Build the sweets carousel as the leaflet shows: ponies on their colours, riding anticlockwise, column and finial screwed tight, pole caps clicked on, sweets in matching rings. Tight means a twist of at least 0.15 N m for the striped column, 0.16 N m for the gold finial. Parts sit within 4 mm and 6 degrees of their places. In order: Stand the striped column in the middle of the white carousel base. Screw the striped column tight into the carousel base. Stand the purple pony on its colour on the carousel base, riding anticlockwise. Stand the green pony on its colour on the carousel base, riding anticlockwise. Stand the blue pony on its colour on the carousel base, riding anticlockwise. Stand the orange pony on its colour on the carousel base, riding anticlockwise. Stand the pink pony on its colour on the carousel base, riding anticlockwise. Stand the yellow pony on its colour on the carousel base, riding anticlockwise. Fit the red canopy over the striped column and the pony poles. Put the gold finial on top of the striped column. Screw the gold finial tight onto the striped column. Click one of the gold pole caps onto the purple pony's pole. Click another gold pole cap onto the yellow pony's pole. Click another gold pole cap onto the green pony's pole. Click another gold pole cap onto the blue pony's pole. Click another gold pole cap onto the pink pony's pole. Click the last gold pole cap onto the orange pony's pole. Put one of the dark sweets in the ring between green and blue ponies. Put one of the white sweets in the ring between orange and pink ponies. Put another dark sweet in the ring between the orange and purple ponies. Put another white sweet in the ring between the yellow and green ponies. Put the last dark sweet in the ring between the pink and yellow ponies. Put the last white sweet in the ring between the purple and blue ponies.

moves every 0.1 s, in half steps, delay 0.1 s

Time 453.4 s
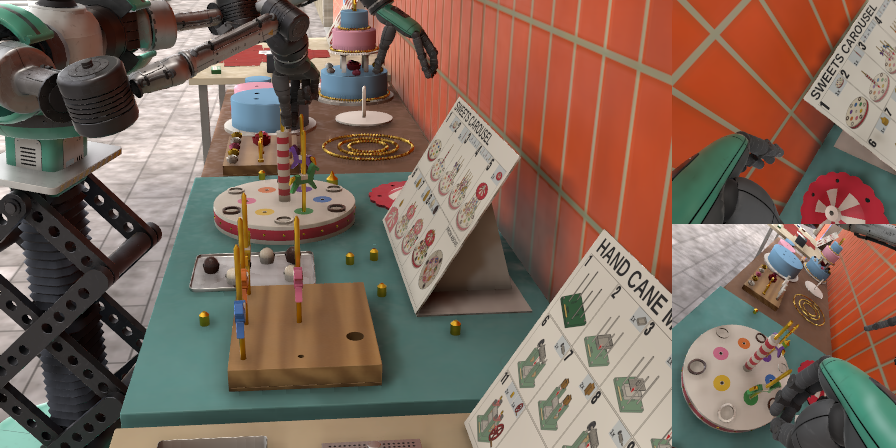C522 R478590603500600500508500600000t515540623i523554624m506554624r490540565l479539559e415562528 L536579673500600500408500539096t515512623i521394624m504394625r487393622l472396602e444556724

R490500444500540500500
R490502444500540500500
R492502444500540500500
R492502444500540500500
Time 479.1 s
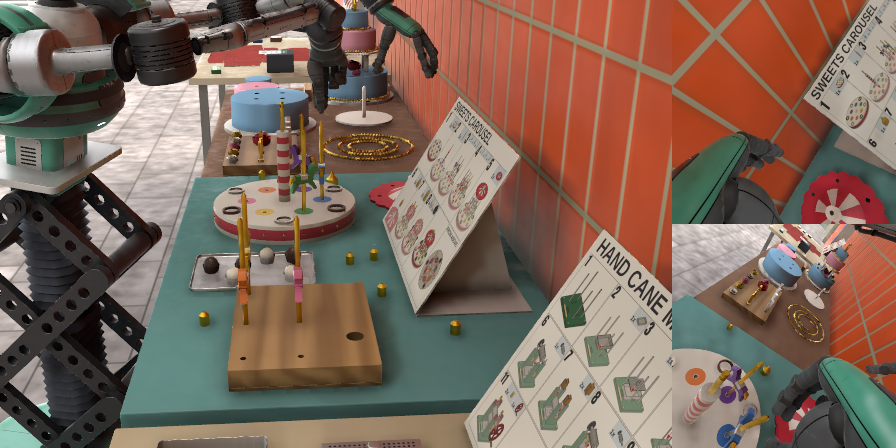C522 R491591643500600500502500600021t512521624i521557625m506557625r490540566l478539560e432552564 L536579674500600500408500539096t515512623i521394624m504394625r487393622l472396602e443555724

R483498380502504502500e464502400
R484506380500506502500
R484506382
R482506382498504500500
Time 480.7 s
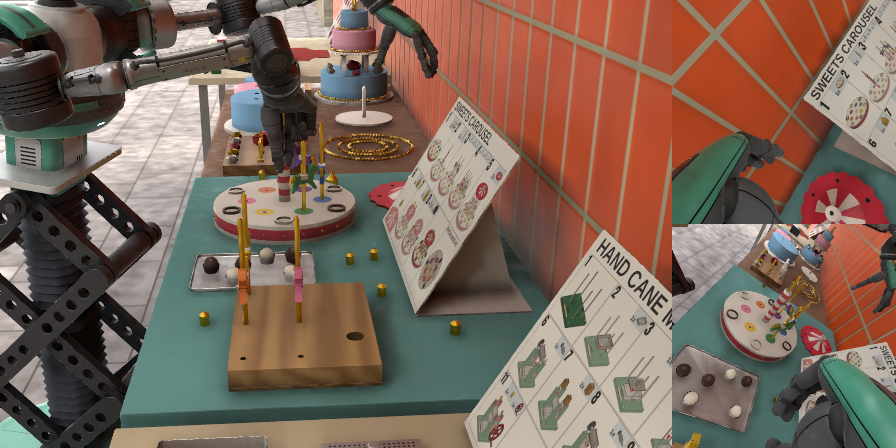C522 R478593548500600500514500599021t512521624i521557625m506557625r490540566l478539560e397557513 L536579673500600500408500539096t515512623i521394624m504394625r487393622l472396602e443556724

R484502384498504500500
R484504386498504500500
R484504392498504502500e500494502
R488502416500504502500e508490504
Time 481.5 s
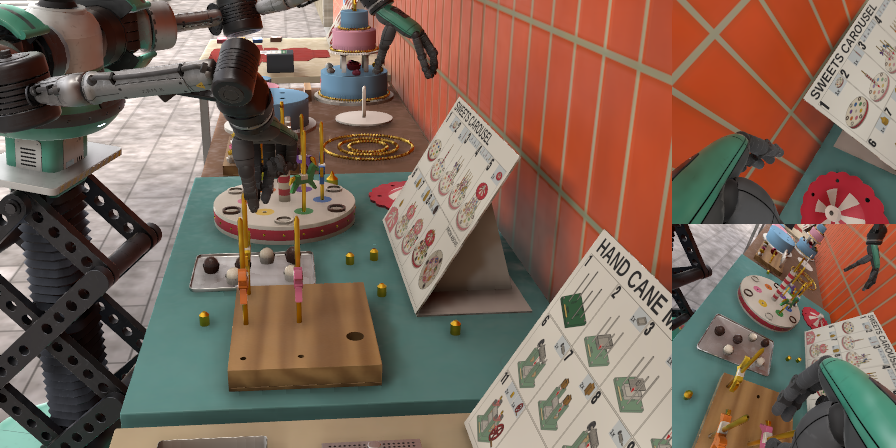C522 R473595512500600501519499598021t512521624i521556625m506557625r490540566l478539560e394556512 L536579673500600500408500539096t515512623i521394624m504394625r487393622l472396602e444556724

R500500502
hold
hold
R480506502
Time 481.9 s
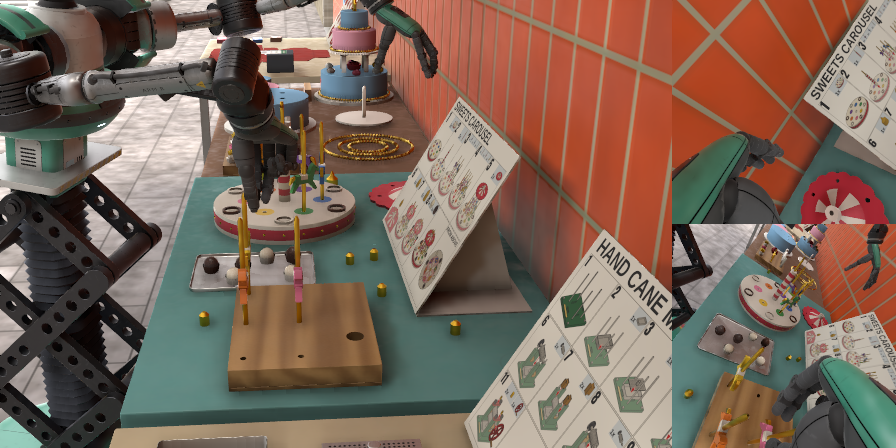C522 R473594512500600500519500598021t512521624i521556625m506557625r490540566l478539560e395556512 L536579673500600500408500539096t515512623i521394624m504394625r487393622l472396602e444556724

R462516502
R460536502
R472550500
R486548496500500500500
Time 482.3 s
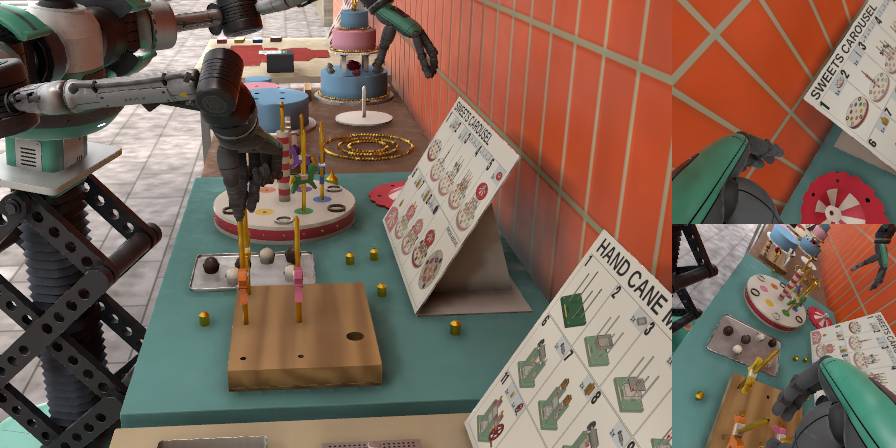C522 R467599512500600500519500598021t512521624i521556625m506557625r490540566l478539560e388558509 L536579673500600500408500539096t515512623i521394624m504394625r487393622l472396602e444556724

R496536492
R500520494
hold
Ri501500500
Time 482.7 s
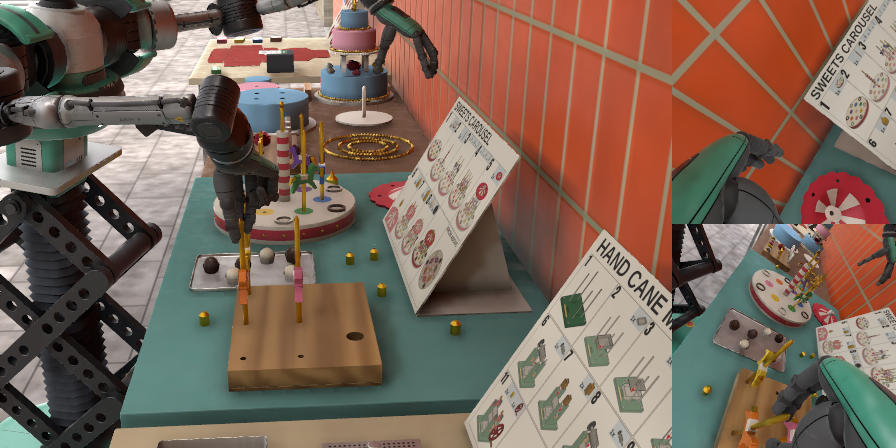C522 R466606511500600500519500598021t512521624i521557625m506557625r490540566l478539560e386561508 L536579673500600500408500539096t515512623i521394624m504394625r487393622l472396602e444556724

Ri501499500
Ri501498500
Rt499502502
Rt500507500i499498500
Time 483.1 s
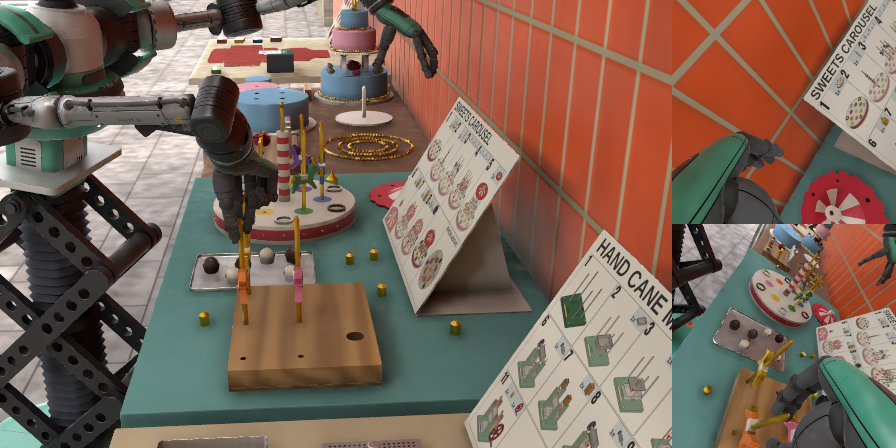C522 R466606511500600500519500598021t512521624i522557625m506557625r490540566l478539560e386561508 L536579673500600500408500539096t515512623i521394624m504394625r487393622l472396602e444556724

Rt501509500i499499500
Rt502512498i499500500
Rt502510499i499501500
Rt502509498i499503500
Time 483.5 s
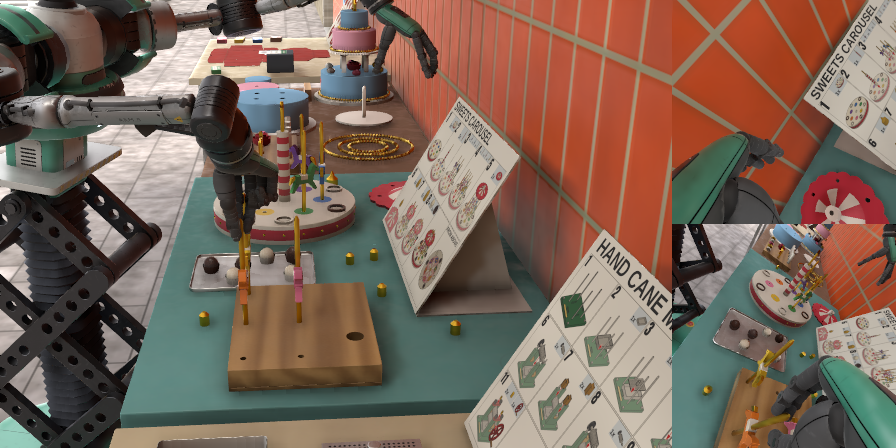C522 R466606511500600500519500598013t513529624i521556626m506557625r490540566l478539560e386561508 L536579673500600500408500539096t515512623i521394624m504394625r487393622l472396602e444556724

Rt502508498
Rt501508498i500502500
Rt501507499i501500500
Rt501506499i501498500
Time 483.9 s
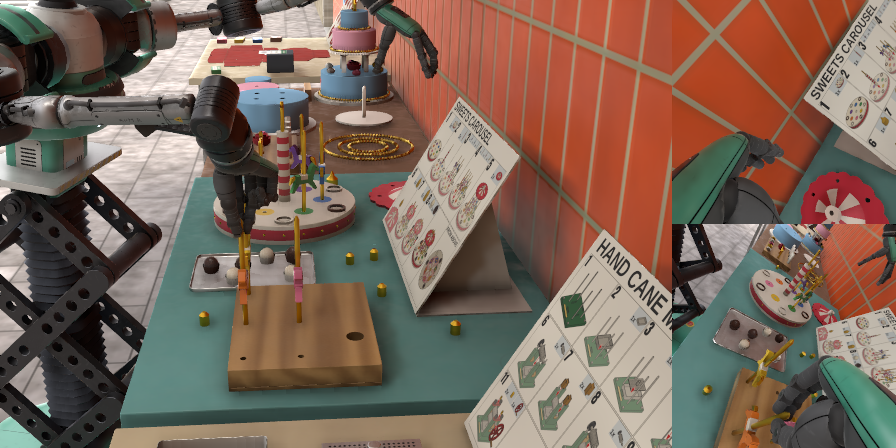C522 R466606511500600500519500598004t515540622i520559626m506558625r490540566l478539560e386561508 L536579673500600500408500539096t515512623i521394624m504394625r487393622l472396602e444556724

Rt501506499i501496499
Rt501507498
Ri500495499
R500498500
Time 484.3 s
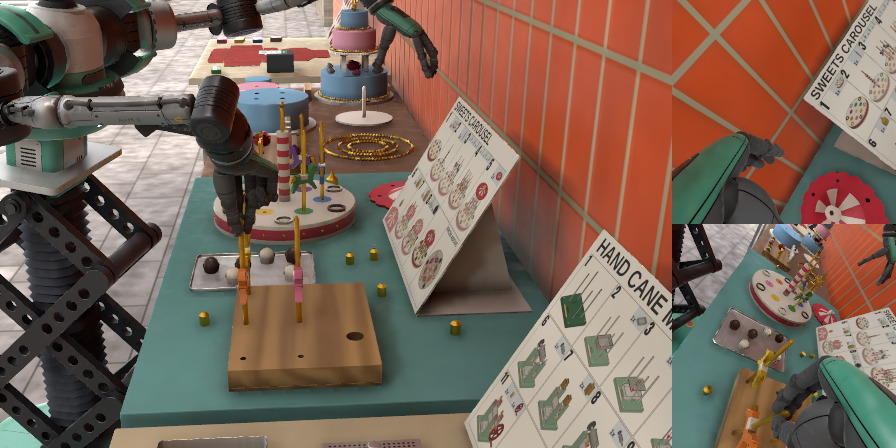C522 R466606511500600500519500598001t516543622i522559626m506558626r490540566l478539560e386561508 L536579673500600500408500539096t515512623i521394624m504394625r487393622l472396602e444556724

R500488500m500498499
R498476500
R498468500
R500470500
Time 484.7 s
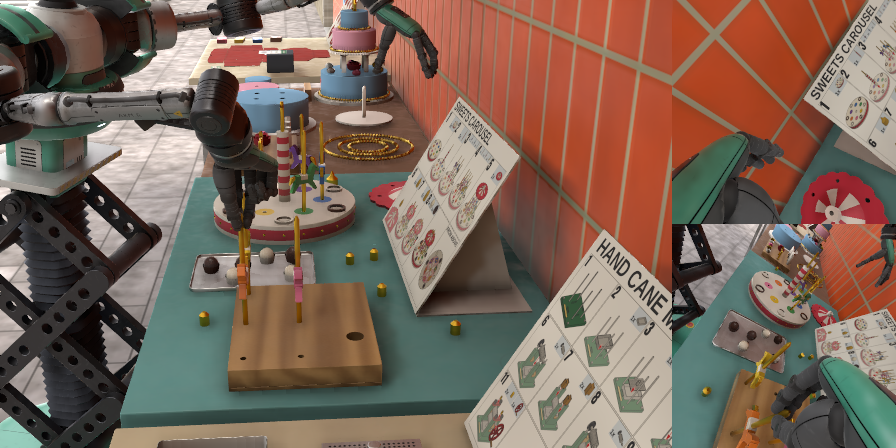C522 R466604511500600500519500598000t516543622i522558626m506558625r490540566l478539560e386560508 L536579673500600500408500539096t515512623i521394624m504394625r487393622l472396602e444556724

R500480500
hold
hold
hold
R500480500
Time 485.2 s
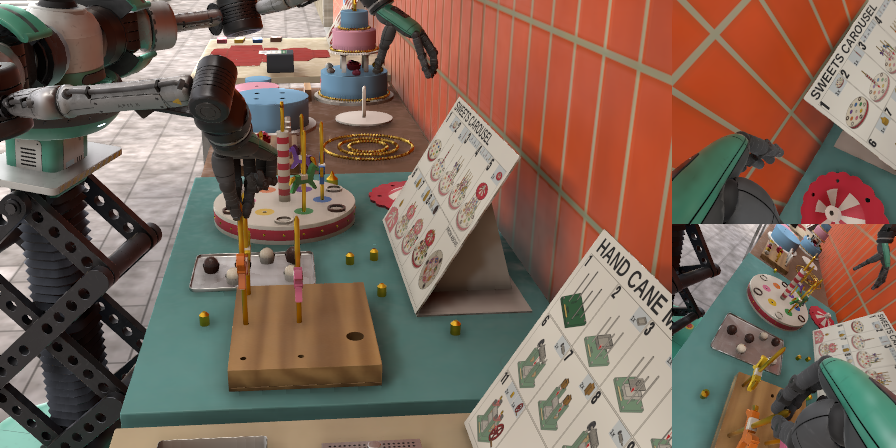C522 R466600511500600500519500598000t516543622i522558626m506558625r490540566l478539560e386559508 L536579673500600500408500539096t515512623i521394624m504394625r487393622l472396602e444556724

R500458502
R500440502500502500500
R496436506500504500500e496476502
R488440516500508500500
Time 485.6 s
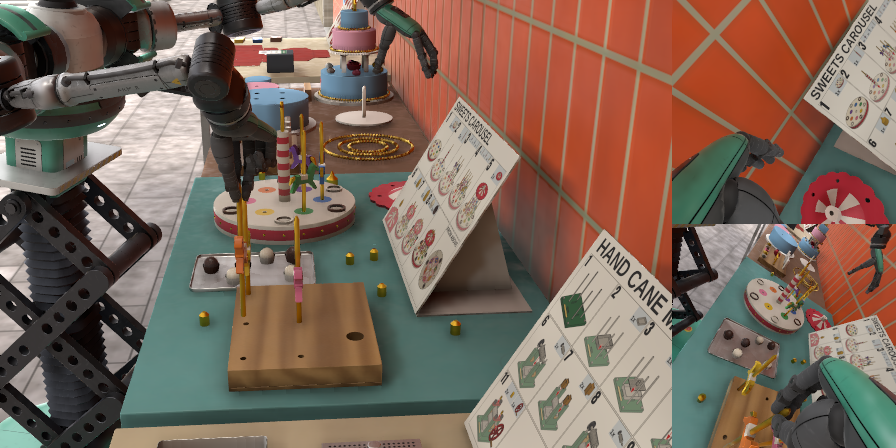C522 R466592511500600500520500598000t516543622i522558626m506558625r490540566l478539560e387558508 L536579673500600500408500539096t515512623i521394624m504394625r487393622l472396602e444556724

R480450530500510500500
R468472550500512500500
R458484570500516500500
R452492590500518500500
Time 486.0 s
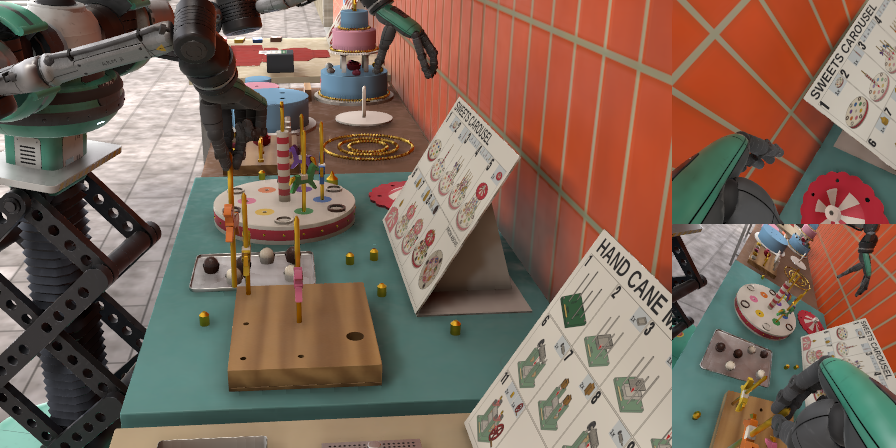C522 R462583519500600499527501596000t516543622i522558626m506558625r490540566l478539560e381555507 L536579673500600500408500539096t515512623i521394624m504394625r487393622l472396602e443555724

R450494602502520500500
R456494612502522500500
R464494616502522500500
R476494618502522500500
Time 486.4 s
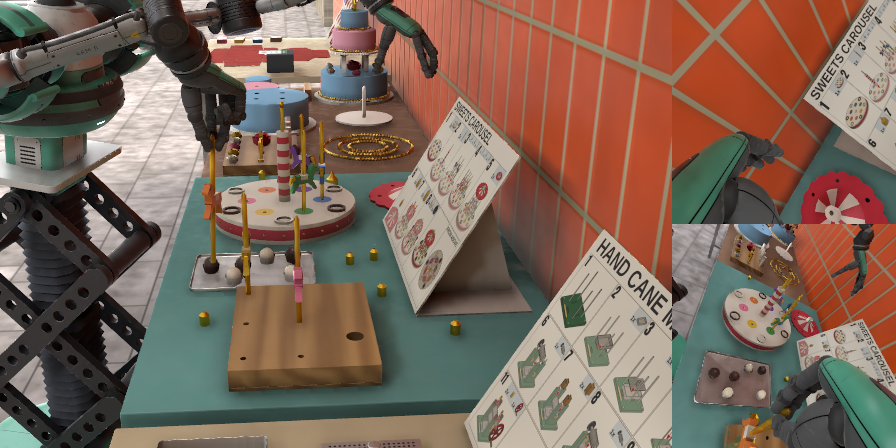C522 R453582539500600499541501591000t516543622i522558626m506558625r490540566l478539560e368556504 L536579673500600500408500539096t515512623i521394624m504394625r487393622l472396602e443555724

R486494620502522502500
R498494622502522500500e524490502
R506494622502522500500e540482504
R510494620502522500500
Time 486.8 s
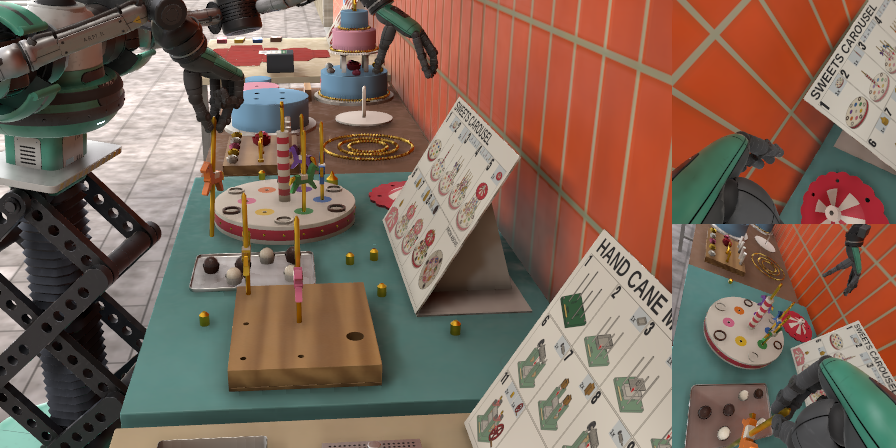C522 R450581563500600499554501584000t516543622i522558626m506558625r490540566l478539560e368555504 L536579673500600500408500539096t515512623i521394624m504394625r487393622l472396602e443555724

R512494618502522500500
R514492618500520498500
R512494620500522498500
R512494620500522500500
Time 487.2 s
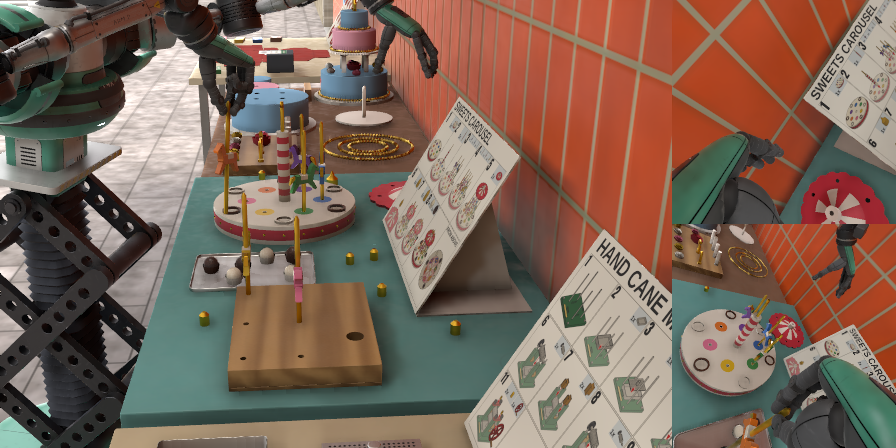C522 R453579587500600499566501575000t516543622i522558626m506558625r490540566l478539560e381551507 L536579673500600500408500539096t515512623i521394624m504394625r487393622l472396602e444556724

R512494620502522500500e592464552
R514494620502522500500e588454562
R514494620500522498500
R514494618500522498500
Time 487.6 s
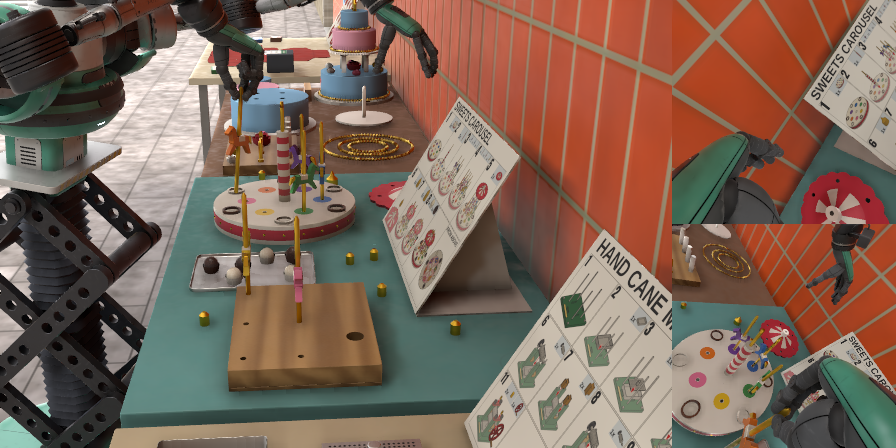C522 R455578608499600500575501566000t516543622i522558626m506558625r490540566l478539560e399544517 L536579673500600500408500539096t515512623i521394624m504394625r487393622l472396602e443555724

R514492618500522498500
R514494618502522498500
R512494620500522500500e560458612
R512494618500522500500
